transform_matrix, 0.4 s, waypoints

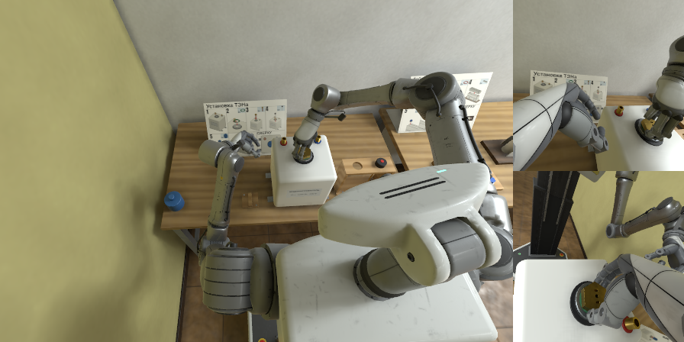R 595 -30 292, 0 -2 -100, -70 72 -1, 48, tips 13 18 134, 26 82 135, 7 82 135, -11 45 63. L 584 157 343, 2 -71 -70, -100 -6 3, 6, tips 17 -34 122, 19 -67 124, 7 -47 80, -11 -43 71. Base. Camera 2 185 1088, 54 -1 -84, -6 -100 -2
right matrix: -0.719 -0.695 0.003 0.595 -0.695 0.719 -0.017 -0.030 0.010 -0.015 -1.000 0.292; gripper: 0.048; thumb: 0.013 0.018 0.134; index: 0.026 0.082 0.135; middle: 0.007 0.082 0.135; ring: -0.011 0.045 0.063
left matrix: 0.061 -0.998 0.021 0.584 -0.698 -0.058 -0.713 0.157 0.713 0.029 -0.700 0.343; gripper: 0.006; thumb: 0.017 -0.034 0.122; index: 0.019 -0.067 0.124; middle: 0.007 -0.047 0.080; ring: -0.011 -0.043 0.071
base: 0.000 0.000 0.000

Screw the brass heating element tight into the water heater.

right matrix: -0.995 0.098 -0.001 0.595 0.098 0.995 -0.007 -0.031 0.000 -0.007 -1.000 0.293; gripper: 0.033; thumb: 0.015 0.042 0.129; index: 0.025 0.071 0.133; middle: 0.006 0.070 0.132; ring: -0.011 0.045 0.060
left matrix: 0.062 -0.998 0.021 0.584 -0.699 -0.058 -0.713 0.156 0.713 0.029 -0.701 0.343; gripper: 0.007
